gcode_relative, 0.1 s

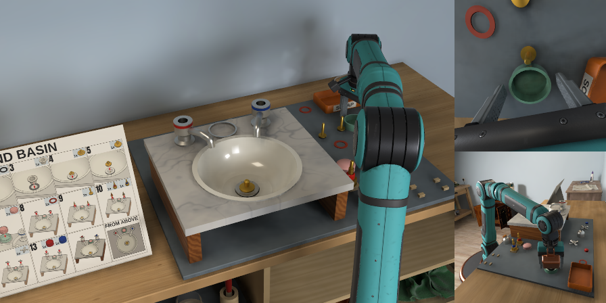R 769 -282 35, 0 -1 -100, 93 37 0, 82. Camera -496 402 924, 79 -18 -58, -25 -97 -3

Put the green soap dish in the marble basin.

G91 G1 X-0.4 Y-0.3 Z0.3 A0.0 B0.0 C0.0 S59.4
